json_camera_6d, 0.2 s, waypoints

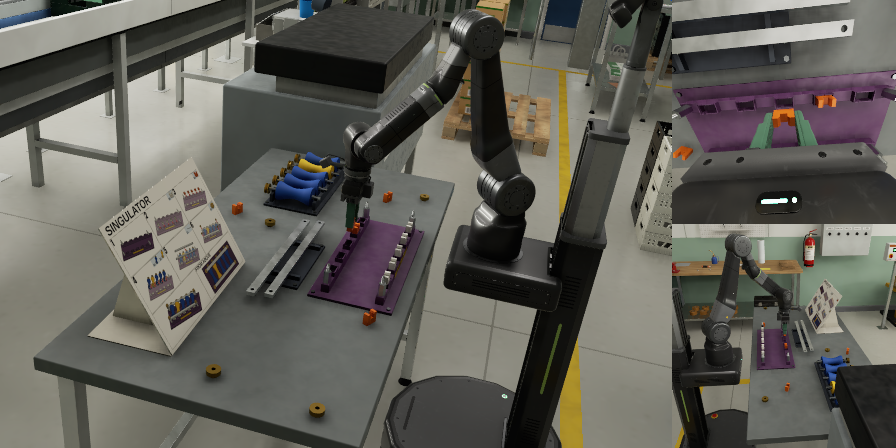R 41 -10 1850, -9 89 44, 27 -41 87, 29. Base. Camera 916, 9 -89 -44
{"arm": {"position": [0.041, -0.010, 1.850], "rotation": [-0.958, -0.201, 0.204, 0.271, -0.406, 0.873], "gripper": 0.029}, "base": [0.000, 0.000, 0.000]}

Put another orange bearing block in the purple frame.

{"arm": {"position": [0.040, -0.001, 1.856], "rotation": [-0.958, -0.202, 0.203, 0.271, -0.406, 0.873], "gripper": 0.000}, "base": [0.000, 0.000, 0.000]}
